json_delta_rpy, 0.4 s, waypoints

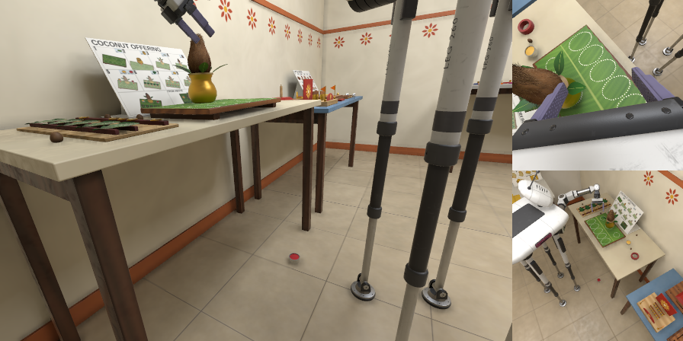R 698 -105 1019, -52 -46 -71, -66 75 0, 106. Base. Camera 430 701 866, 14 -93 -33, -99 -14 -5

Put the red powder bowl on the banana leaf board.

{"arm": {"position": {"x": -138.1, "y": -24.5, "z": -50.5}, "rotation": {"roll": 7.1, "pitch": -7.7, "yaw": -20.2}, "grip": 0.72}, "base": {"forward": 0.0, "left": -0.2, "turn_left": 0.0}}
